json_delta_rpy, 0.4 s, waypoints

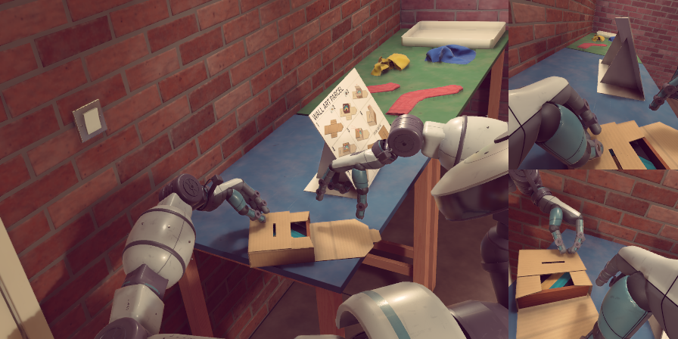R 799 15 94, -8 32 -94, 79 60 14, 70, tips 21 -4 153, 21 119 155, 9 54 92. L 863 219 77, -20 -63 -75, -93 35 -5, 7, tips 21 -43 153, 30 -73 154, 6 -67 152. Base. Camera -301 391 847, 87 -13 -47, -22 -97 -13

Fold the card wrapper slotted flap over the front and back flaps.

{"right": {"position": {"x": -31.1, "y": 47.9, "z": -2.9}, "rotation": {"roll": 3.1, "pitch": -1.9, "yaw": -8.4}, "grip": 0.58, "thumb": {"thumb_x": 0.1, "thumb_y": 0.5, "thumb_z": -0.1}, "index": {"index_x": 0.2, "index_y": 0.0, "index_z": -0.1}, "middle": {"middle_x": 0.0, "middle_y": 0.0, "middle_z": 0.1}}, "left": {"position": {"x": 0.5, "y": 0.9, "z": -14.8}, "rotation": {"roll": 0.2, "pitch": 0.9, "yaw": 0.0}, "grip": 0.13, "thumb": {"thumb_x": 0.4, "thumb_y": 0.1, "thumb_z": 0.1}, "index": {"index_x": 0.0, "index_y": -0.5, "index_z": 0.5}, "middle": {"middle_x": -2.1, "middle_y": -18.7, "middle_z": 8.6}}, "base": {"forward": 0.0, "left": -0.1, "turn_left": 0.0}}
